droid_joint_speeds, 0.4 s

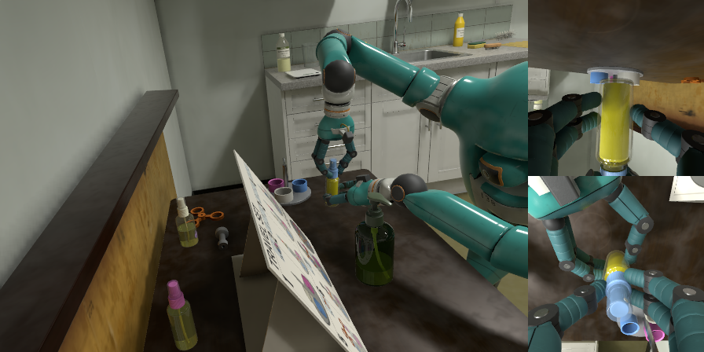R joints -14 129 58 118 -67 86 -108, 419 -283 143, 1 -11 -99, 95 -30 4, 15, tips 0 -16 145, 12 16 146, -12 16 146. L joints 96 24 -66 100 -123 29 100, 420 -283 75, 4 -94 -35, 100 5 0, 28, tips 0 23 144, 12 -22 146, -12 -23 146. Torso joints 316. Base. Camera 1008 403 527, -45 -80 -39, -84 53 -11

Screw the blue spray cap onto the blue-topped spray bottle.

[0.08, 0.04, -0.09, 0.00, 0.01, -0.04, 1.96, 1.00, 0.000, 0.000, 0.000, 0.000, -0.002, -0.002, 0.000, 0.000, 0.000, 0.00, 0.00, 0.00, 0.00, 0.00, 0.00, 0.00, 0.90, 0.000, 0.000, 0.000, 0.000, 0.000, 0.000, 0.000, 0.000, 0.000, -0.001, 0.000, 0.000, 0.000]
